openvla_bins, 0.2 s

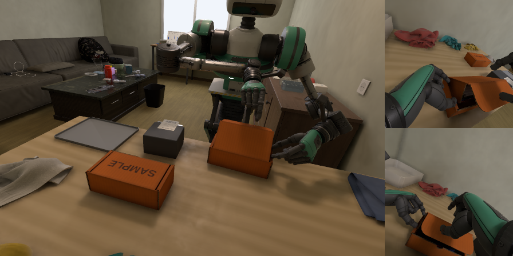R 215 -39 635, -3 100 -6, -24 -7 -97, 29, tips 15 16 124, 15 77 125, 6 44 74, -10 40 66, -21 39 60. L 266 73 622, -83 30 47, 32 -42 85, 28, tips 12 -16 124, 14 -76 125, 6 -44 74, -10 -40 66, -21 -39 59. Base. Camera 412, 8 -88 -46

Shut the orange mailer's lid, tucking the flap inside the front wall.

128 135 133 125 128 128 77 128 128 128 128 128 128 128 128 128 128 128 128 128 128 128 127 133 131 128 128 128 71 130 127 128 128 128 128 128 128 128 128 128 128 128 128 128 128 128 128
